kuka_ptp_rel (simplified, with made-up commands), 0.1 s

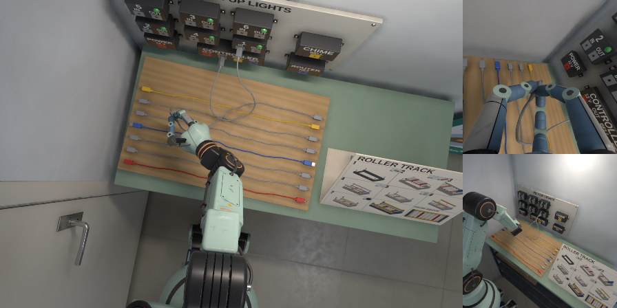R joints -4 18 126 -64 -46 112, 509 199 1031, 56 69 -45, 80 -59 9, 4, tips 0 -14 146, 2 1 140, -11 8 145. Torso joints 270. Base. Camera 347 27 2015, 8 -1 -100, 17 -98 2

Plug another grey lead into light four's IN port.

PTP_REL {A1 -0.37, A2 -1.41, A3 -0.63, A4 2.08, A5 1.99, A6 3.08}
GRIP(0.0)
SET_index({index_x 1.1, index_y 0.6, index_z 1.5})
